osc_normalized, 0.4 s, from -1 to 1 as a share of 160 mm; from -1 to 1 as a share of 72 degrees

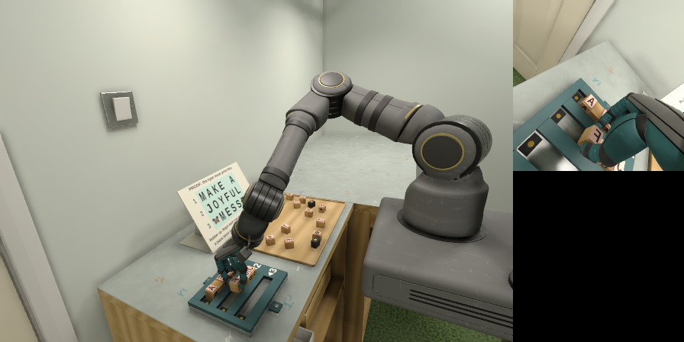R 426 220 43, -14 0 -99, 99 -1 -14, 11, tips 13 23 104, 13 54 105, 5 38 53. Base. Camera 126 595 452, 49 -81 -31, -87 -49 -7

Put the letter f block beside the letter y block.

[0.012, -0.007, -0.023, 0.000, -0.009, 0.000, 1.00, 0.000, 0.000, 0.000, 0.000, 0.000, 0.000, 0.000, 0.000, 0.000, 0.000, 0.000, 0.000]
